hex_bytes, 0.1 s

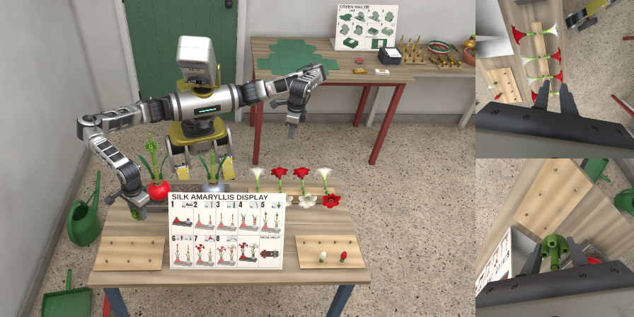R -332 1076 848, 0 100 0, -81 0 59, 47. L 241 925 1141, 0 100 0, 32 0 95, 20. Base. Camera 1254, 2 68 73, 100 -3 0

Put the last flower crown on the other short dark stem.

7337DD7717F380D659A9F800800800800800800D0A800800800
